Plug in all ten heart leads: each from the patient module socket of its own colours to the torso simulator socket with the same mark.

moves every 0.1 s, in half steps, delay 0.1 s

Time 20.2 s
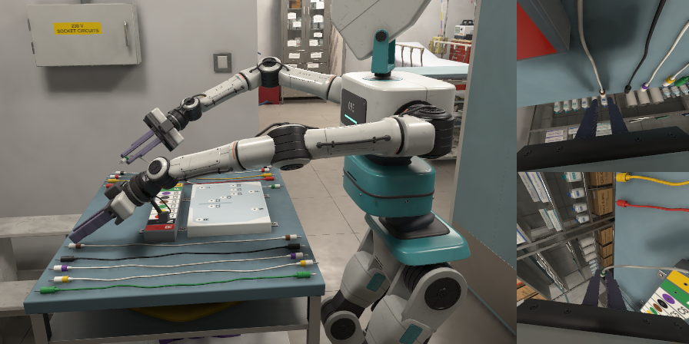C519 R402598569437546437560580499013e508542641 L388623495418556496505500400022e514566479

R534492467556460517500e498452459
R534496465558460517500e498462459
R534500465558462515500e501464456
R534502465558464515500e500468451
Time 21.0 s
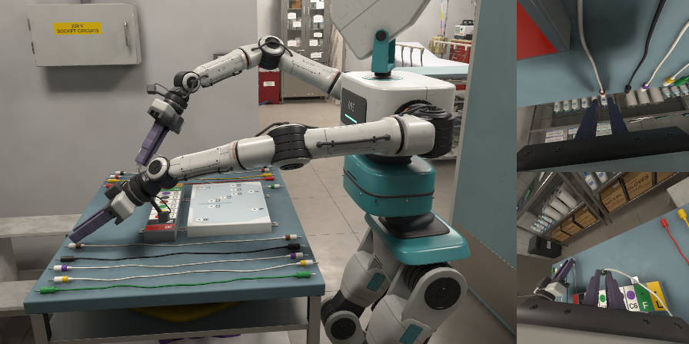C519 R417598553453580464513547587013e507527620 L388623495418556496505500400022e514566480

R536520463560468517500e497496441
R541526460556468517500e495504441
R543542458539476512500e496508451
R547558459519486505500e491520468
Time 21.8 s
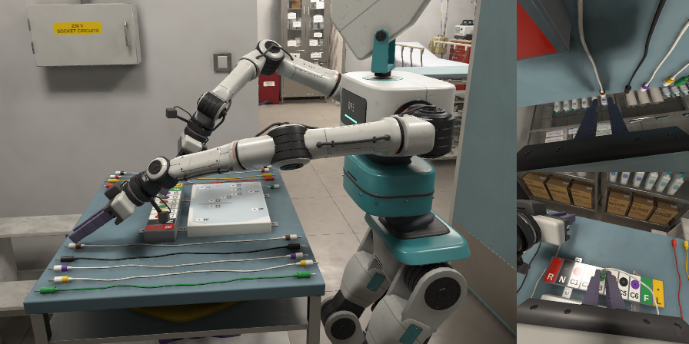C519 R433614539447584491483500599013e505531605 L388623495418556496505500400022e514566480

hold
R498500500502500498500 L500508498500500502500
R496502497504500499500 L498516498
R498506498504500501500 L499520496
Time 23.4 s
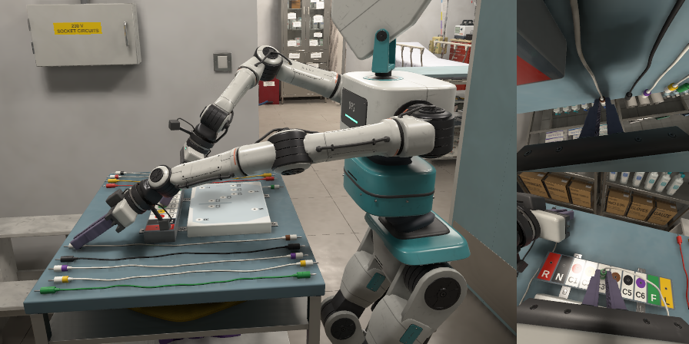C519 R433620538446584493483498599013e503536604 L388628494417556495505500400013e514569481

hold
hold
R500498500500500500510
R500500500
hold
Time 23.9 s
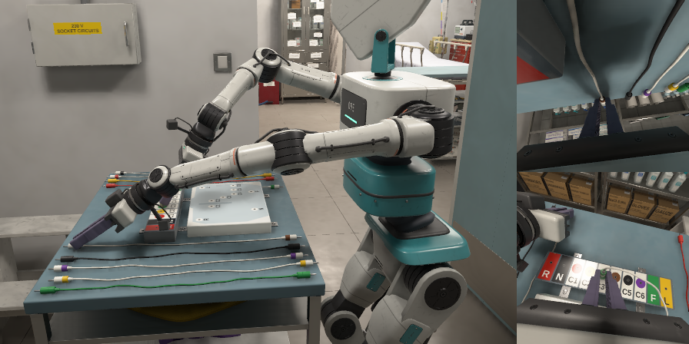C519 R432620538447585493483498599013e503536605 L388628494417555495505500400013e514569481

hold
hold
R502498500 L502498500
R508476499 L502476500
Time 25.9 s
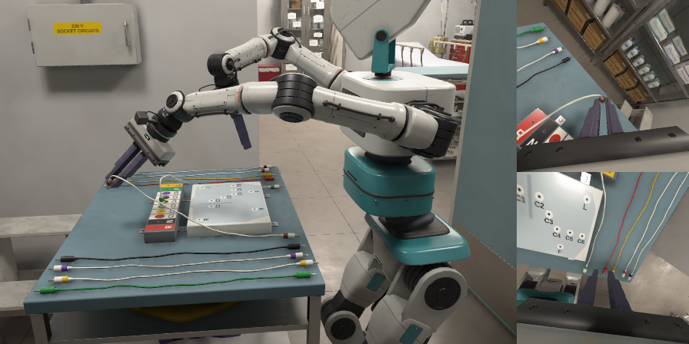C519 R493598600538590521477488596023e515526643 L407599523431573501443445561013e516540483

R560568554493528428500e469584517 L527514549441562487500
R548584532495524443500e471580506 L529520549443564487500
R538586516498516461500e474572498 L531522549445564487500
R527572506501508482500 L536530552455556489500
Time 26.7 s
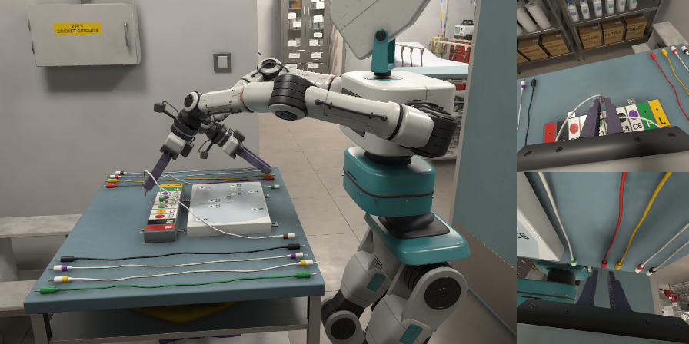C519 R506622609577563506492500600023e508548646 L426614546443582500500500600013e516541494

L549512508
L528502502
hold
hold
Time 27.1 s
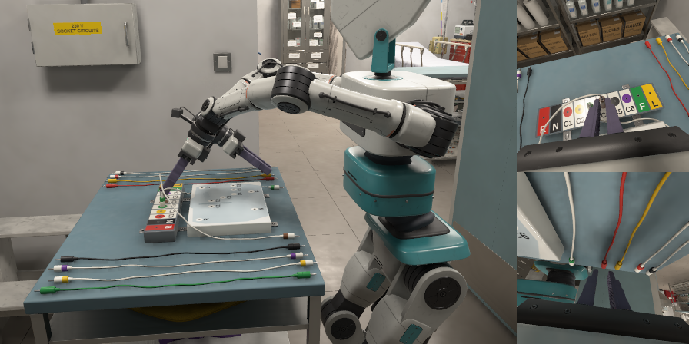C519 R506622609577564507492499600023e509548646 L432615547444583500500500600013e517538492

hold
hold
hold
R500510500 L502498500498500498500
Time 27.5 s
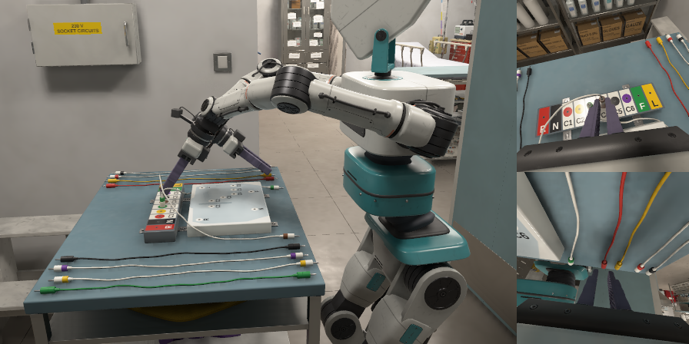C519 R506622609577564507492499600023e509548646 L432615547444583500500500600013e517538492

R500518500498498502500 L504498499496500497500
R500522500
R502520500 L502502500498500500500
R500516500 L502506500
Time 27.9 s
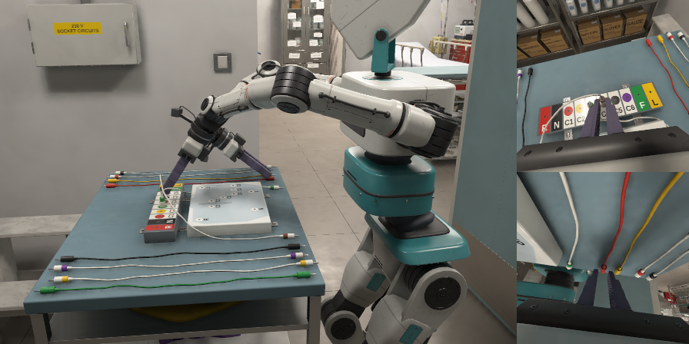C519 R506626609576564507491500600023e508550646 L433615547445583498500502600013e517538493

R500510500500500500477 L500508500
L500510500
R500502500 L500512500e501500504
L502518500
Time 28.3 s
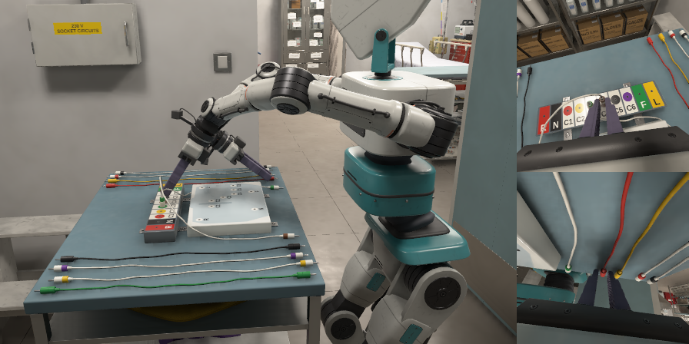C519 R506628609576564507491500600013e508551646 L433617546445583498500502600013e517538493

L504526501
L504532501
L506534501
hold
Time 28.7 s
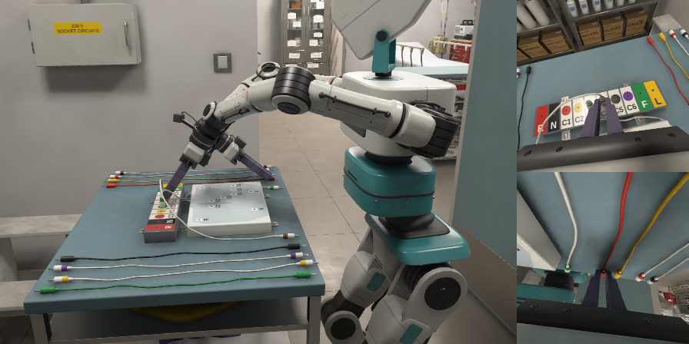C519 R506628609576565507491500600012e508551646 L433619547443582498500502600013e517539493

hold
L504510501
L502498500
L500496500
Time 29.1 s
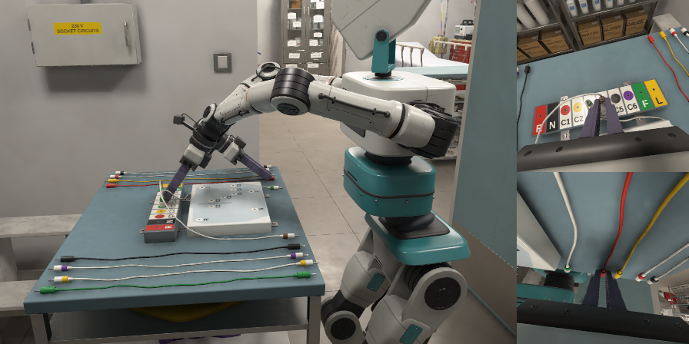C519 R506628609577564507491500600012e508551646 L433620547444583498500502600013e516539494

hold
hold
hold
hold
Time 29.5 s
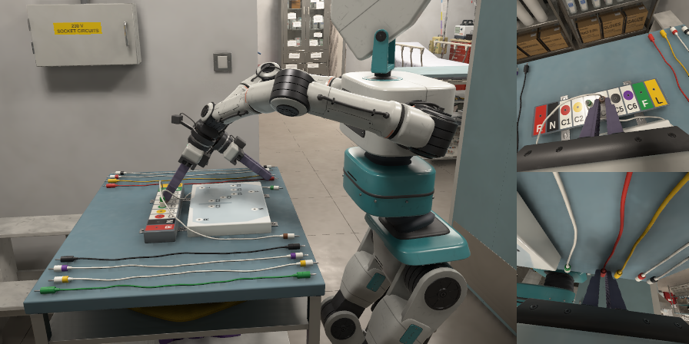C519 R506628609576564507491500600012e508551646 L433620547445584498500502600013e516540494

hold
hold
hold
hold
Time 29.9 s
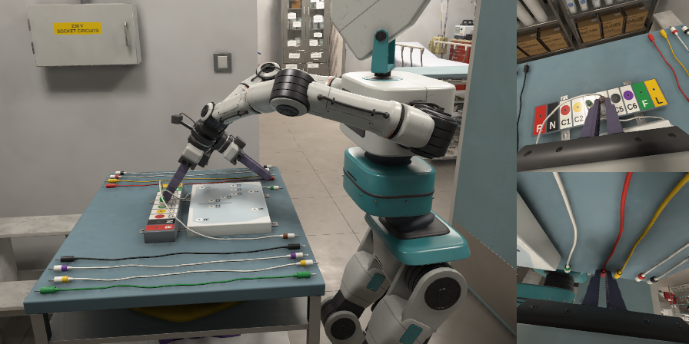C519 R506628609576564507491500600012e508551646 L433620547445584498500502600013e516540494

hold
L500498500500500502510
L500500500
hold
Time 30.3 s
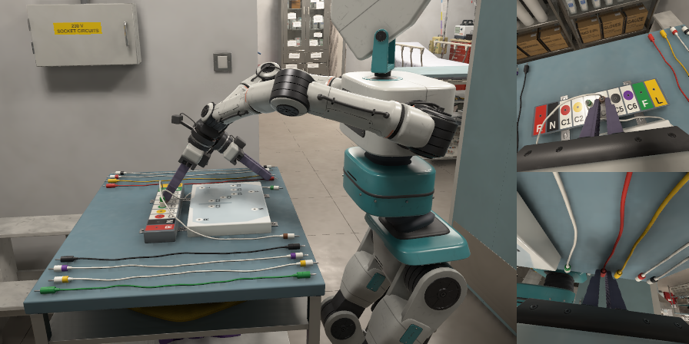C519 R506628609576564507491500600012e508551646 L433620547445583498500502600013e516539494

hold
hold
L502498500
L508478499
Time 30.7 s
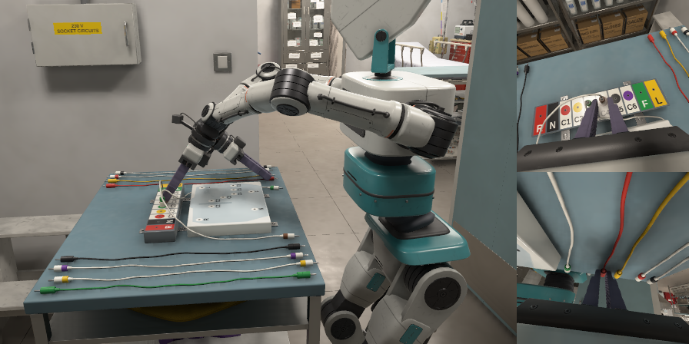C519 R506628609576564507491500600012e508551646 L433619547445583498500502600022e517539494

R500496500 L514452500
R500476500502498502500e502480498 L521424497502500502500
R499452496501492506500e508464501 L524406490508498503500
R495430481504476525500e513434494 L511410471525480508500
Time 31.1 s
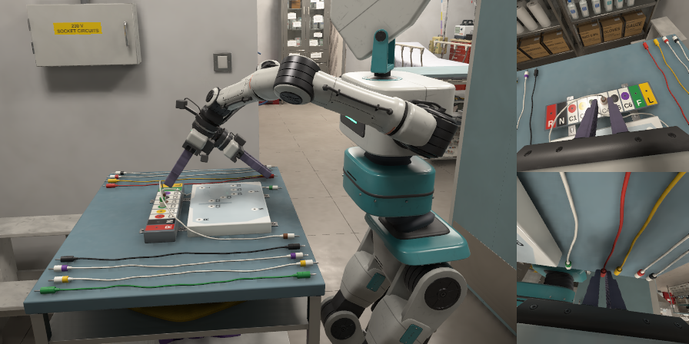C519 R506622609575566509488500599012e509547646 L437604546443582500499500600023e520529488

R487420464509462544500e517410480 L493430454541460512500
R478426446513458559500e522402465 L476458444548448514500
R472438433510462566500e523408457 L465480440553442510500
R464450419501470571500e527418456 L461496439556440507500
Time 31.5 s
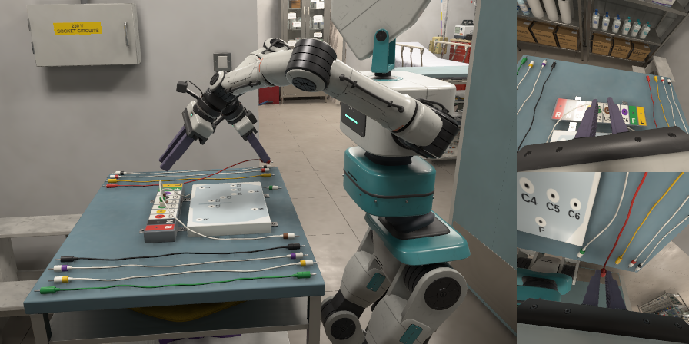C519 R502606598534588533464481591012e513526639 L432593534434575505466464587023e525524475

R456456406493476572500e529426456 L459504439556440505500
R451460397485482569500e529440460 L459508439556440505500
R448464393478490565500e526452464 L457508439556440507500
R448474393471496556500e518466464 L457508441558442507500
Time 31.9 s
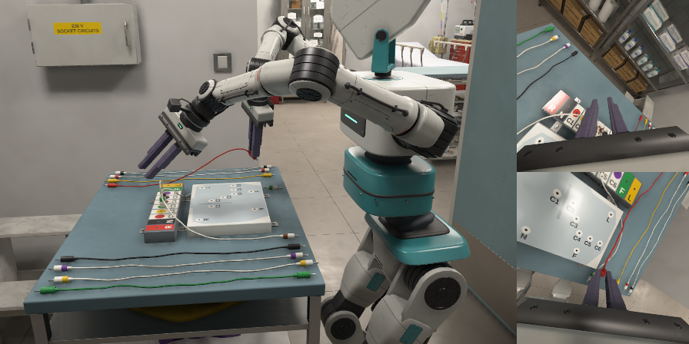C519 R491597575479595525465469589012e519512629 L423594520429570505437434541023e525529467

R446484392468500548500e508478459 L457506441558442507500
R442498390468504539500 L459508439560444505500
R440508389468506534500 L459510439560446507500
R440518391467506527500 L457510439559446509500
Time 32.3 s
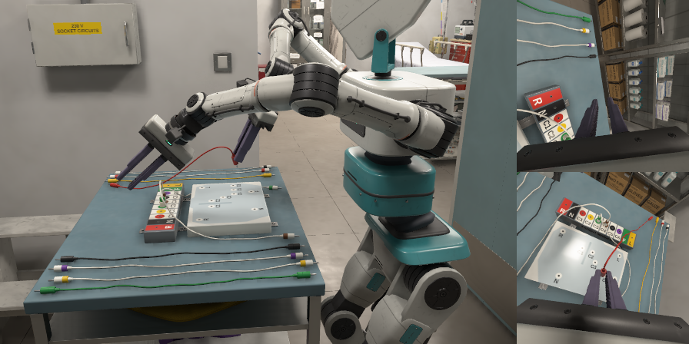C519 R479596551450587505476480595012e519510617 L414596507424565503436426479023e524536460

R440526393468504523500 L457510441561446510500e497534481
R441534396471504520500 L457510441564446508500e497536483
R443540400475506514500 L457514439564448508500e497542483
R449548413485506508500 L457520441563450510500e494544489
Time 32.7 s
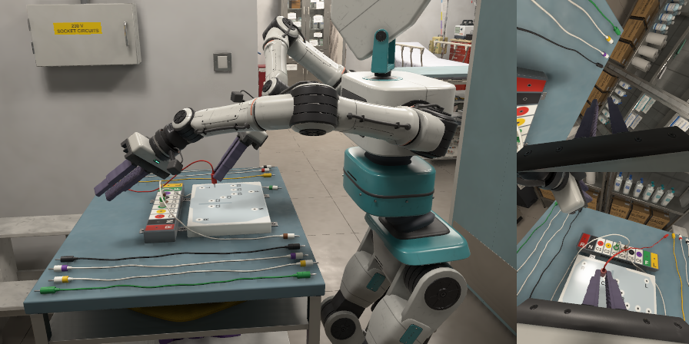C519 R467603527438578490481498598012e514517601 L404598493419559501460447425023e523544457

R456556430493504503500 L456528445563450510500e493552495
R471552455 L457538451563450510500e487562504
R483542477 L458552457559454509500e483564516
R489522492 L462568470541464506500e483560532
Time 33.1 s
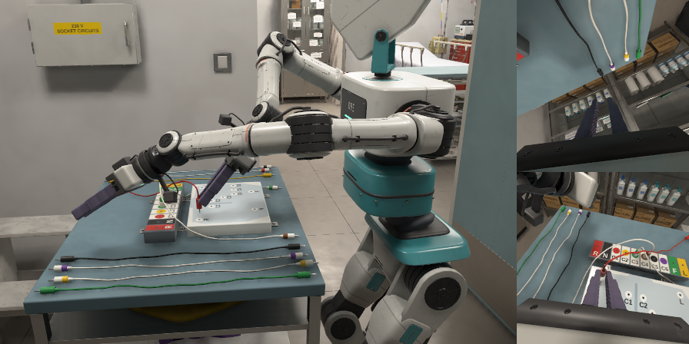C519 R460613516437577489483500598012e510526590 L395607482416554497496489401023e521557458

L466580483524474504500
L475570492512486502500
L484548498
L494524501
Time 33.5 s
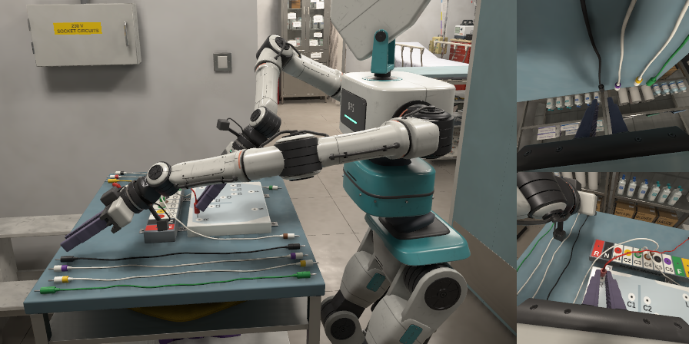C519 R460614516437577489483500598012e510527589 L389622479416553493509501400023e517568466

hold
hold
hold
hold
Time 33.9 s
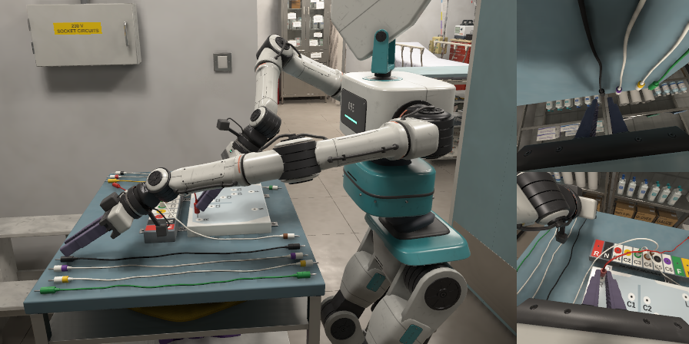C519 R460614516437577489483500599012e510527589 L389623479416553493509500400023e517569467

hold
L498498502
hold
hold
hold
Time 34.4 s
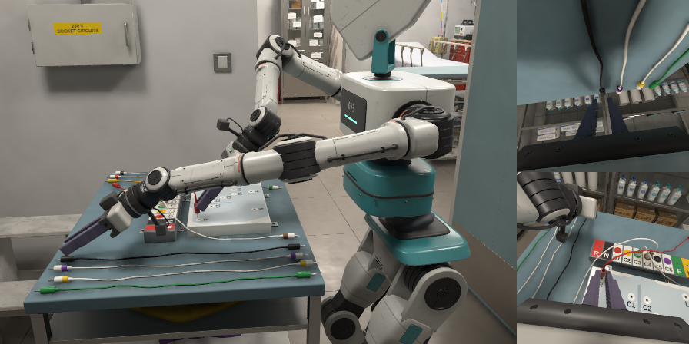C519 R460614516437577489483500599012e510527589 L389623480416553493509500400023e517569468

R504502501500500502500 L500510498
R508502501 L501518496
R506502501500500502500 L498520498
R502504500 L500518500498498500500
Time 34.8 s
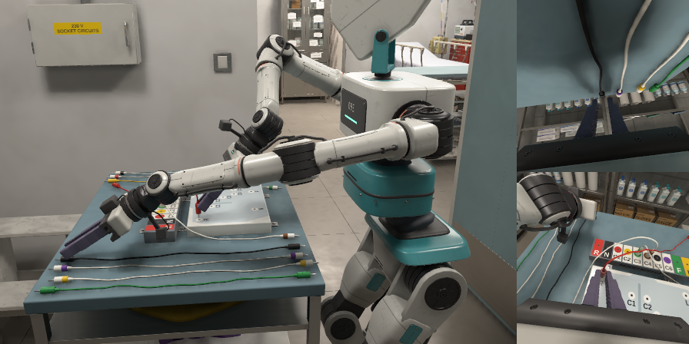C519 R461614516436576489483500598012e510527589 L389626479416553493509500400023e517571468

R500506502 L500514500
R500508500 L500510500500500500477
R500512500
R500514500
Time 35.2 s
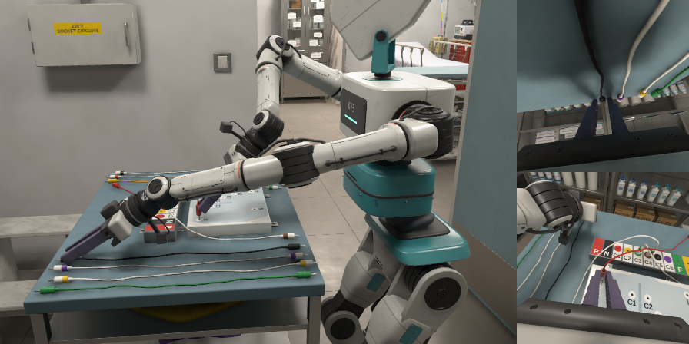C519 R461616516436576489483500599012e510528589 L389628479416553492509500400021e517572470

R502518500
R504524501
R504530501
R506534501
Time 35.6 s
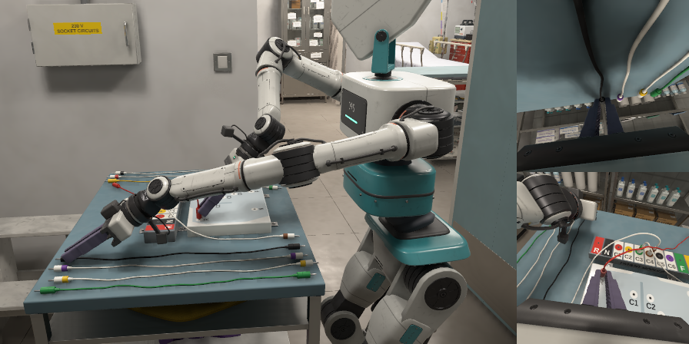C519 R461618516434574488483501599013e510529588 L389628479416553492509500400013e517572470

R506532501
R506522501
R504510501
R502498500
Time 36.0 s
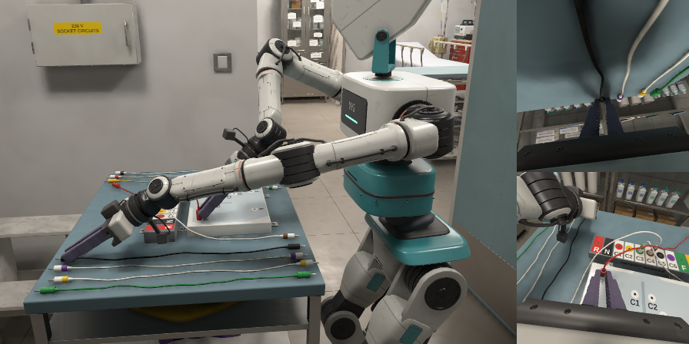C519 R461619516434574488483500599012e510529588 L389628479416553492509500400013e517572470

R500496500
L500500500
hold
hold
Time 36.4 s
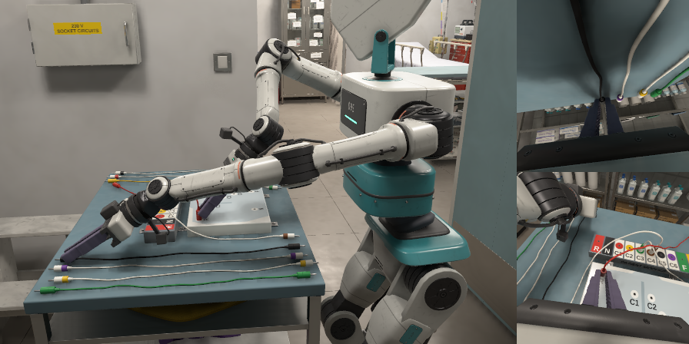C519 R461619516436576489483500598012e509529588 L389628479416553492509500400013e517572470

hold
hold
hold
hold
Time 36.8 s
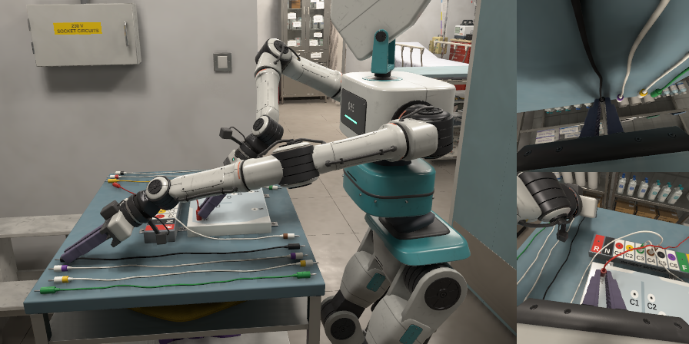C519 R461619516436576489483500599012e509529588 L389628479416553492509500400013e517572470

hold
hold
hold
hold
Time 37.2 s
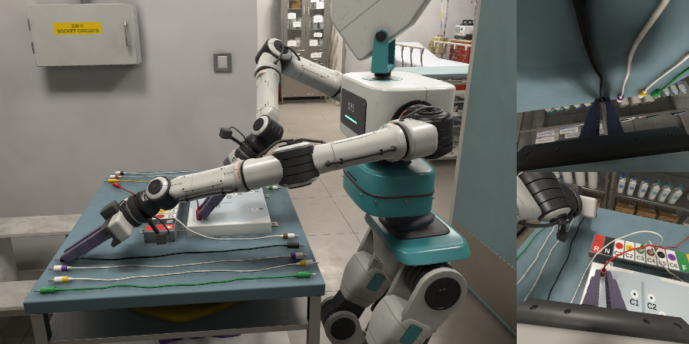C519 R461619516436576489483500599012e509529588 L389628479416553492509500400013e517572470

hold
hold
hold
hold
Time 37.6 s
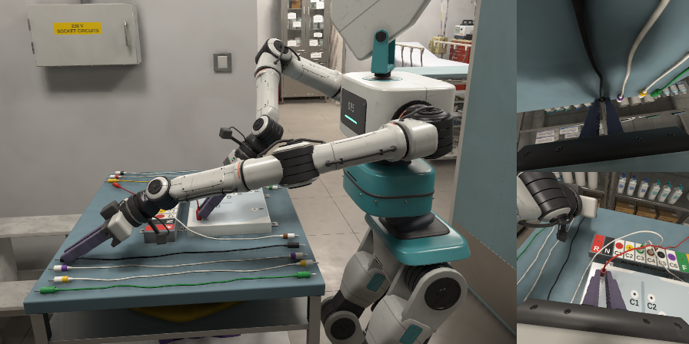C519 R461619516437576489483500599012e509529588 L389628479416553492509500400013e517572470

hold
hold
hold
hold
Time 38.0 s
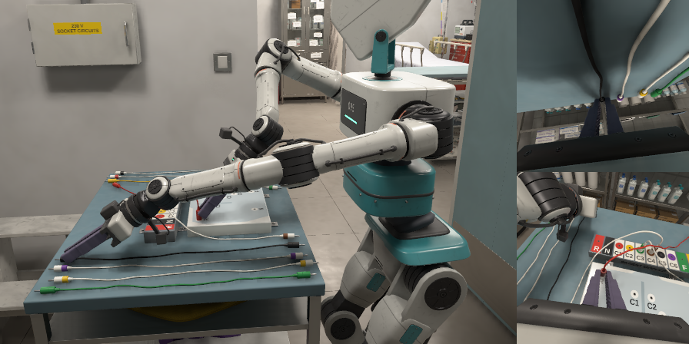C519 R461619516437576489483500599012e509529588 L389628479416553492509500400013e517572470

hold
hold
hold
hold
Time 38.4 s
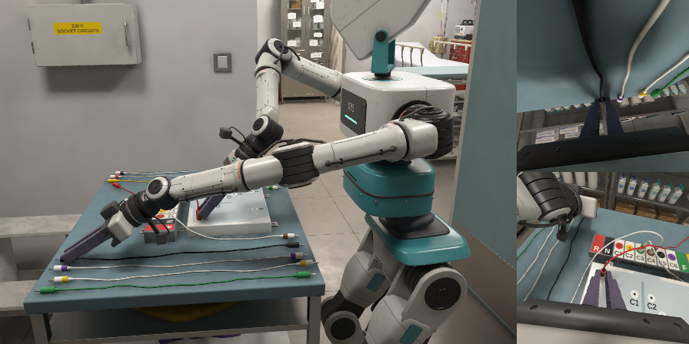C519 R461619516437576489483500599012e509529588 L389628479416553492509500400013e517572470

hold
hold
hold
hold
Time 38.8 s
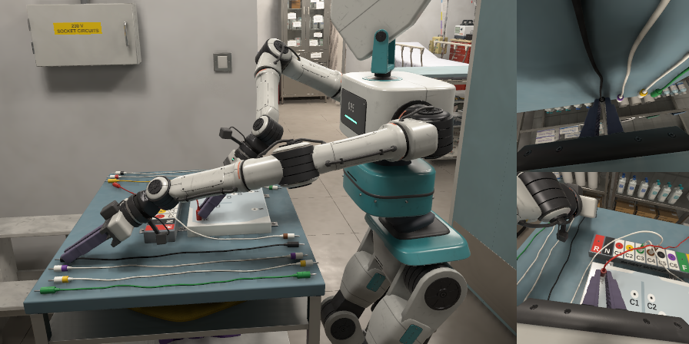C519 R461619516437576489483500599012e509529588 L389628479416553492509500400013e517572470

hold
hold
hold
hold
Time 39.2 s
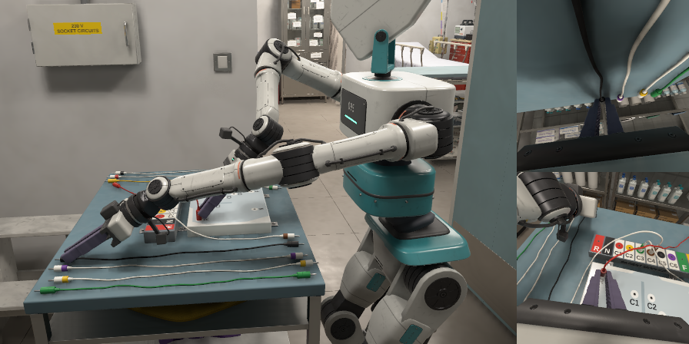C519 R461619516437576489483500599012e509529588 L389628479416553492509500400013e517572470

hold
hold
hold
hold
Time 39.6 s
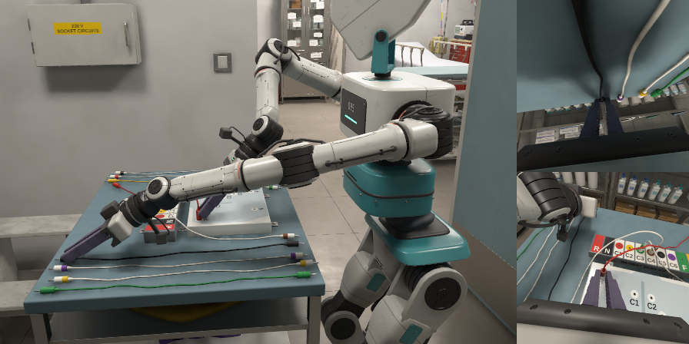C519 R461619516437576489483500599012e509529588 L389628479416553492509500400013e517572470

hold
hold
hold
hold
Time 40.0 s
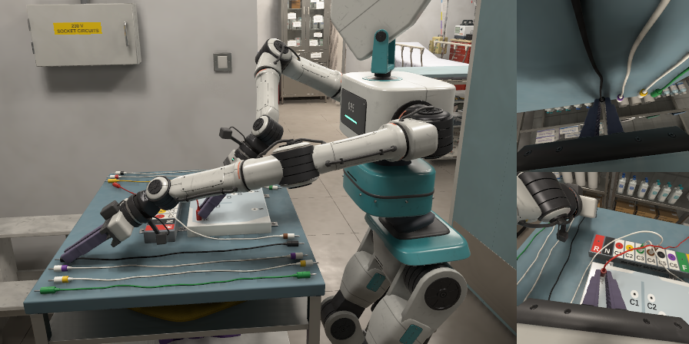C519 R461619516437576489483500599012e509529588 L389628479416553492509500400013e517572470

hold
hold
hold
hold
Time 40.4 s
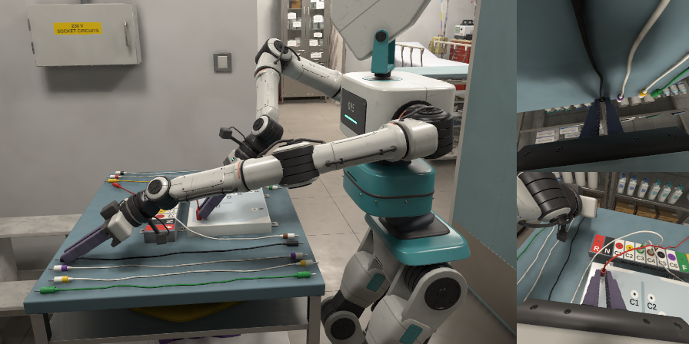C519 R461619516437576489483500599012e509529588 L389628479416553492509500400013e517572470

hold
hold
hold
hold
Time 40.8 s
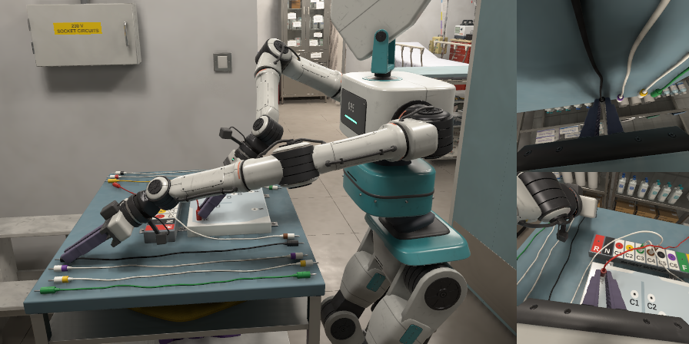C519 R461619516437576489483500599012e509529588 L389628479416553492509500400013e517572470

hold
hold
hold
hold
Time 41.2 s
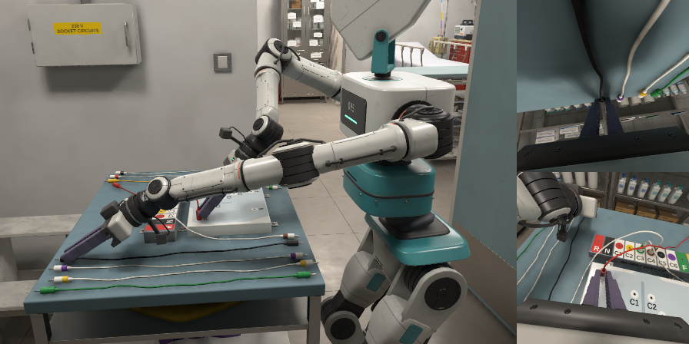C519 R461619516437576489483500599012e509529588 L389628479416553492509500400013e517572470

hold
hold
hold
R500498500500500502510
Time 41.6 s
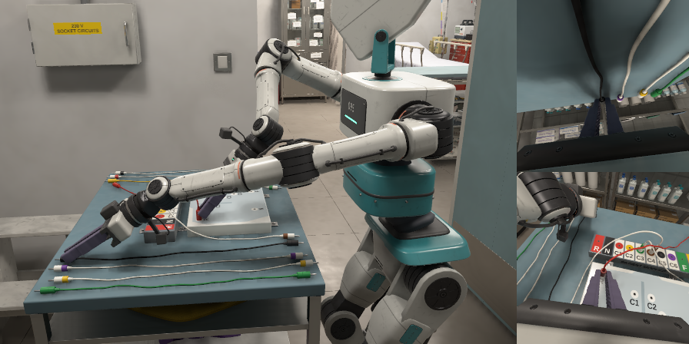C519 R461619516437576489483500599012e509529588 L389628479416553492509500400013e517572470

R500500500
hold
hold
hold
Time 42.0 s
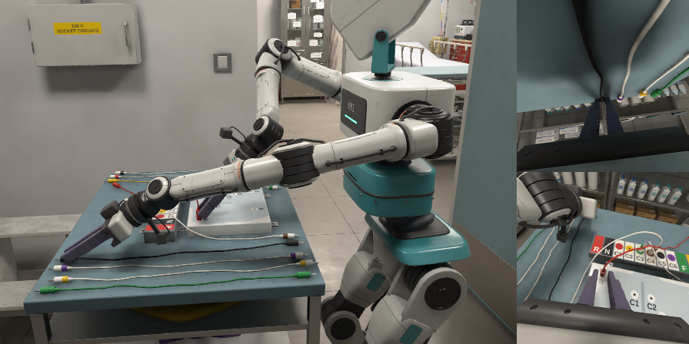C519 R461619516436576489483500599022e509529588 L389628479416553492509500400013e517572470

R504498501 L500496500
R510478502 L500476500
R516452502e514464512 L502450500494504501500
R523422508496500501500e520448525 L506430503474518498500
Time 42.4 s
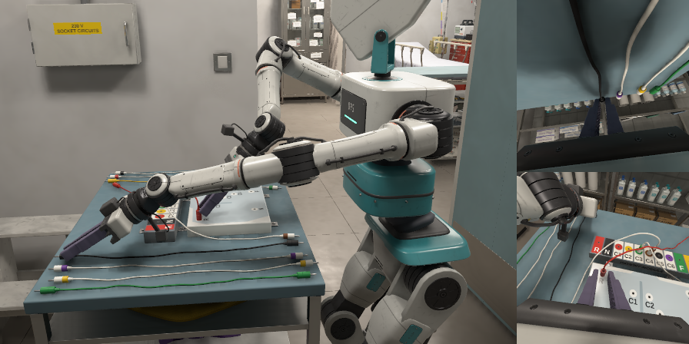C519 R462614516436576488483500598022e511525589 L389623479415553492508498400013e517569467

R526404514490502502500e523442546 L510422504454532495500
R507402531475516502500 L515426510440540493500
R482414550459532502500 L522436514433544489500
R456444562449548500500 L527444518431548487500
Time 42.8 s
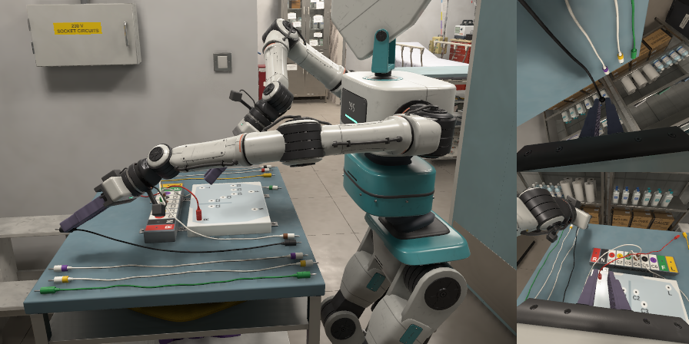C519 R464593523432571482495519598022e515515604 L392607481416554493479457412013e519556462

R439476565446558496508 L531448521433550488500
R431496566447562492500 L534454526433550488500
R429502566449564492500 L540460527433552488500e515442492
R429504566448564494500 L544466531435552486500
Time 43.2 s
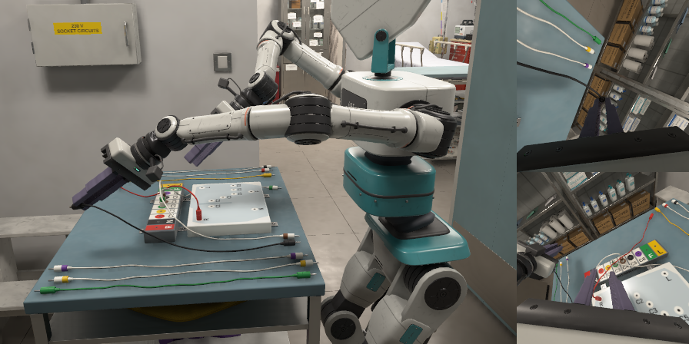C519 R449590538428568486538555574030e512519617 L400596487419559496448425459013e522543459

R429504564446562496500 L544470531437554486500
R431506564446562498500e489528535 L545478535437556486500
R431506566445562500500 L545484535439556486500
R429504564445562502500 L547492536439556486500
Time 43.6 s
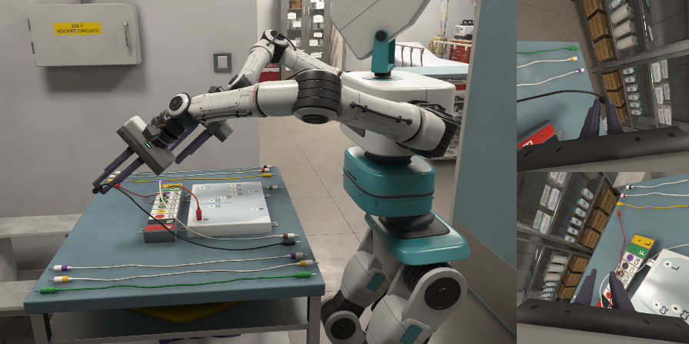C519 R434591552425566493564574521030e509526625 L410591494424566499436426521013e526534458

R429504564445560502500 L547498536439558486500
R429506564447560504500 L545506535442560485500
R431508564446560506500 L545514537444562483500
R431510564444560507500 L543520537446562483500
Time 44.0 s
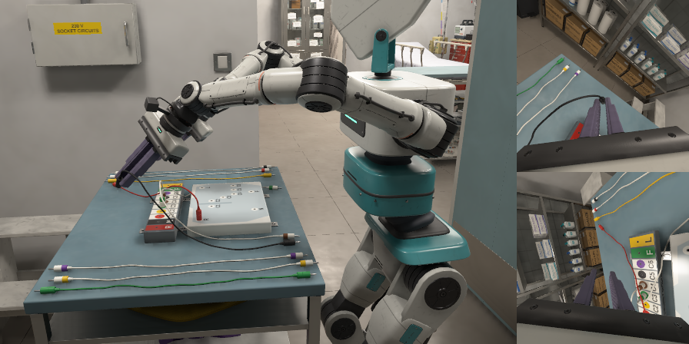C519 R418593567423563502557571460030e506535630 L420592502432574501452455576013e527530459

R429512566444560509500e491536509 L541526533446562483500
R429514564444560511500e490536502 L539538532448562482500
R432516562445558514500e488540498 L537550532456558481500
R432522562445558516500e487544492 L536566528472540485500
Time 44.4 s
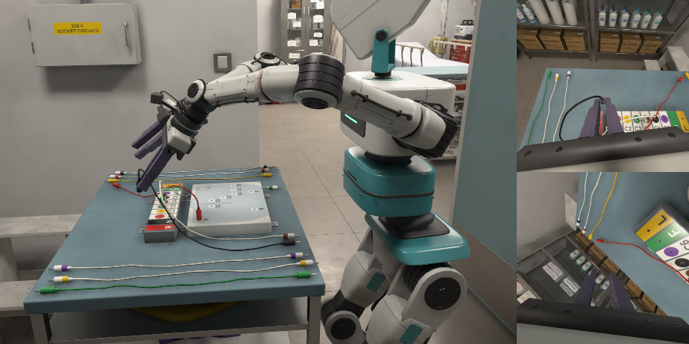C519 R402596581421560511523546414030e503543630 L429600509443582500491494599013e525530463

R432530558447558518500 L534576526487520490500
R435544555449558518500 L525568518
R438562549453556519500 L515548508498502498500
R448578536469546515500 L506524503e497502506
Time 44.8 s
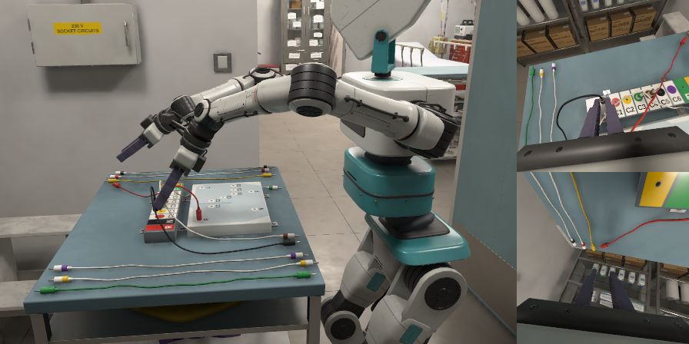C519 R388606594421557524476508403030e500556623 L435614513447585500500500600013e523534464

R460584524486532510500 L502508502
R476570512495518505500
R487550504
R494524499
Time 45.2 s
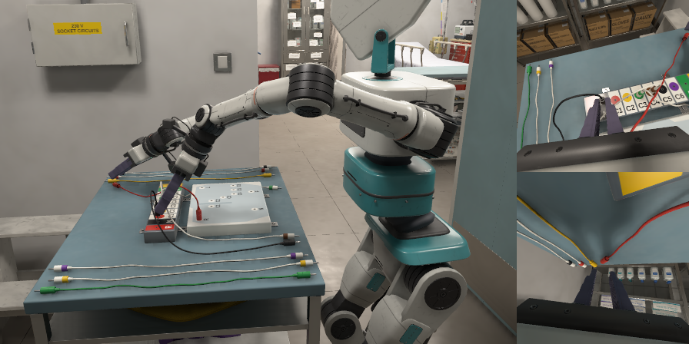C519 R381621599424556533461500408030e499568609 L435615514447585500500500600013e523534465

hold
hold
hold
hold
L500500498
